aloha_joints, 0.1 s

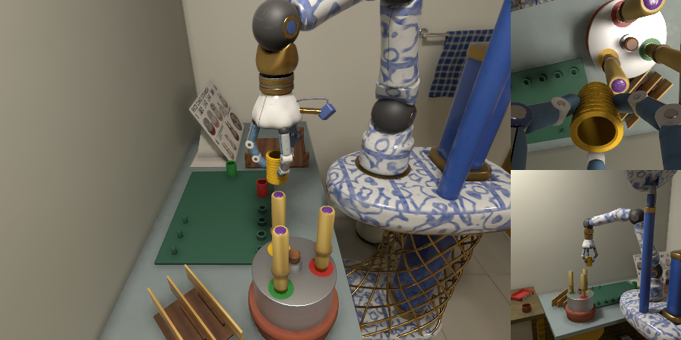R joints -51 13 -13 93 2 74 -9, 388 278 386, 0 -1 -100, 68 73 0, 35, tips 0 -25 145, 22 13 146, -22 13 146. Torso joints 569. Camera 396 782 692, 6 -84 -54, -100 -4 -5
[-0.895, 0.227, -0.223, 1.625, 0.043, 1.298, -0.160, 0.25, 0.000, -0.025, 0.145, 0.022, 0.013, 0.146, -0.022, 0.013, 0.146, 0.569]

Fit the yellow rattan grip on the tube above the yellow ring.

[-0.916, 0.269, -0.200, 1.548, 0.049, 1.329, -0.133, 0.14, 0.000, 0.005, 0.128, -0.016, -0.009, 0.117, 0.017, -0.009, 0.117, 0.570]
